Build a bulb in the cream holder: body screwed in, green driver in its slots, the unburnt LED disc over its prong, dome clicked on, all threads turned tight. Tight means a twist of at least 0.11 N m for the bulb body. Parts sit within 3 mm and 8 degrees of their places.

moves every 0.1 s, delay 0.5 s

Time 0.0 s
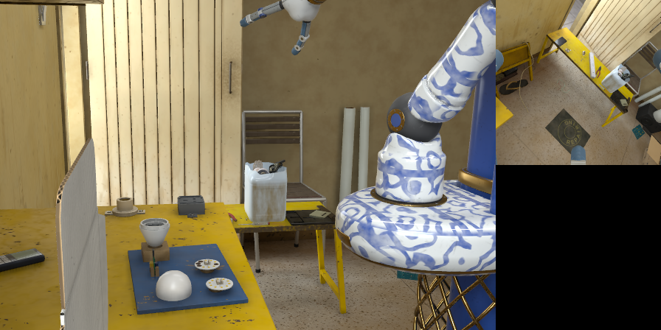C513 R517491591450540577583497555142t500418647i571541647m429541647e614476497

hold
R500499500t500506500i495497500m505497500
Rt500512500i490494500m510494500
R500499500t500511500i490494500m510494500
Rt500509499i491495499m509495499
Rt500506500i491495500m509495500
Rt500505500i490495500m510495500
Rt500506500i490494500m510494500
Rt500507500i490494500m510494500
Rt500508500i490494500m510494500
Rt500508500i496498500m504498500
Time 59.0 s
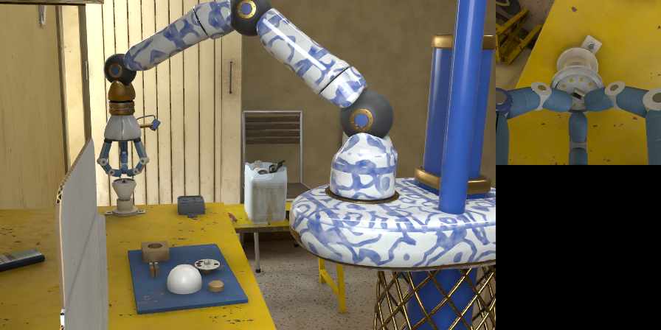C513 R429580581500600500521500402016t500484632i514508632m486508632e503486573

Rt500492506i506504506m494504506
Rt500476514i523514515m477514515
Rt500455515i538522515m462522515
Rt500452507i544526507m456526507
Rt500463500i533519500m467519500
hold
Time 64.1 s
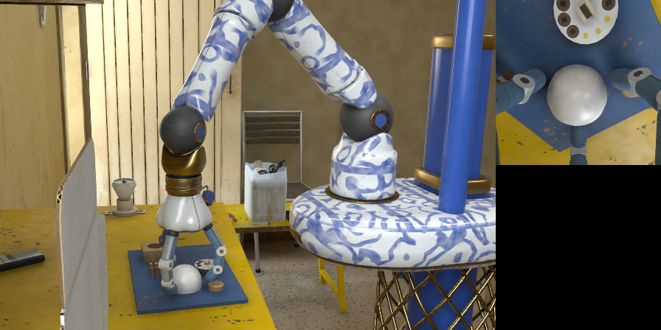C513 R478598476500600500563500422069t500457647i537520647m463521647e511479525

Rt500505500i495499500m504497500
Rt500505500
Rt500505500i495499500m505497500
R500500500t500505500i495498500m505497500
Rt500505500
Rt500505500i496498500m505497500
Rt500503499i496498499m505498499
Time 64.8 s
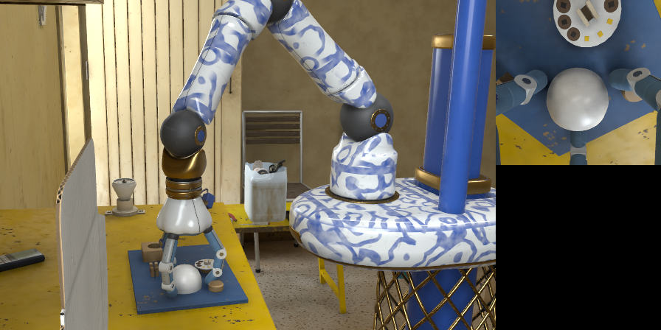C513 R478599476500600500563499422066t500460647i536519646m464521647e511480525

Rt500509497i488493496m513493496
Rt500515494i480489492m520488492
Rt500516494i479488491m522487491
Ri479488492
R500498500
R500491500
R499481501
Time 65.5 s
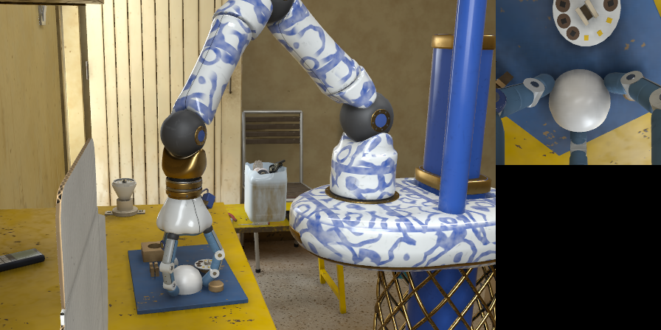C513 R478599476500600500563500422054t500467647i531517646m469518647e511480525

R497469507499500502500
R495461514498500504500
R490461526497500508500
R485466536495500512500
R483471542495500514500
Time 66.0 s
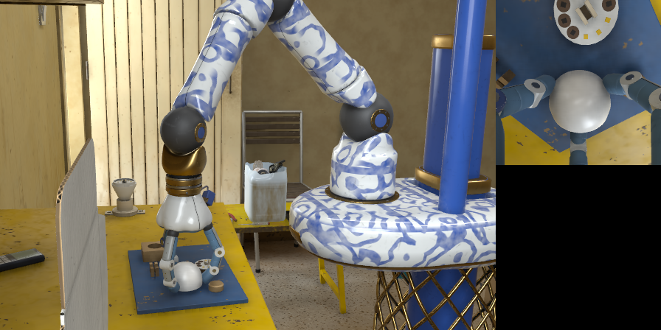C513 R478596476500600500563500422052t500468646i530517646m470518646e511479525

R482474545495500514500
R481478547496500512500
R480482549498500511500
R479486549500501509500
R479489549501501508500
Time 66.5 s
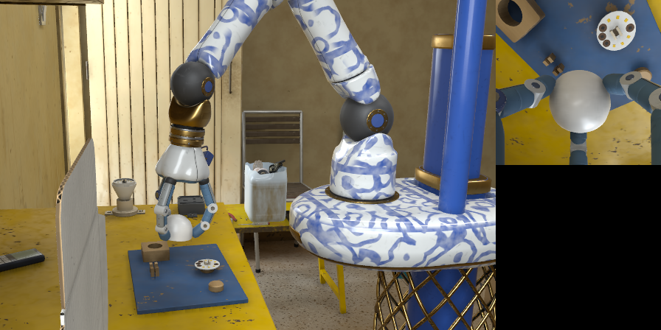C513 R472578488486599493563504422052t500468646i530517646m470518646e523467536

R478493551502501506500
R478496551504501504500
R478499550505501501500
R477501550505501499500
R478502551504501497500
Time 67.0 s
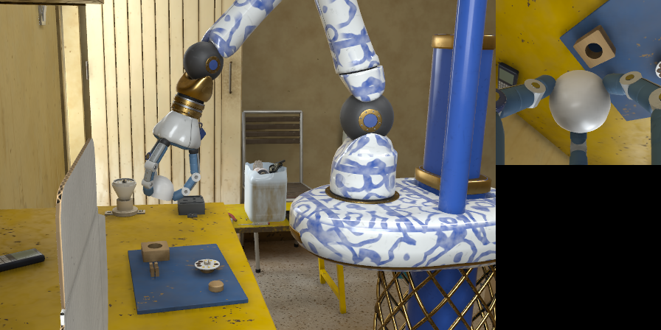C513 R461568513466593488561512421052t500468646i530517646m470518646e537459548

R478503551504501495500
R477504550503501492500
R476505550503501489500
R476506551502500486500
R477507550501500484500
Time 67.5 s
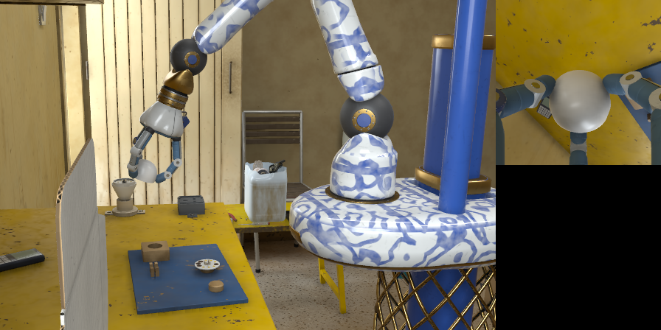C513 R448567540463593495559519422052t500468646i530517646m470518646e535460556

R479509546501500484500
R481510540501501486500
R488513526501501491500
R494515513501500496500
R498510504
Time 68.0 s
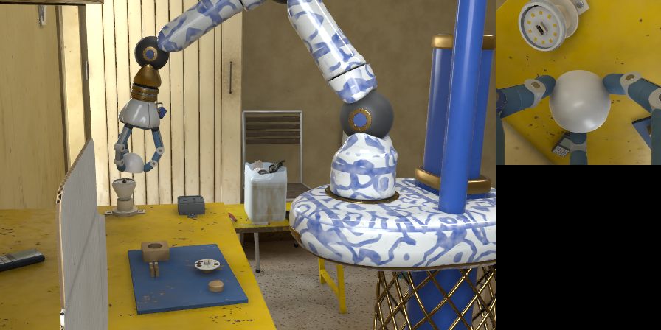C513 R436570566482598499562510422051t500468646i530517646m470518646e521469568

hold
R500500499
hold
hold
R500501501497500501500
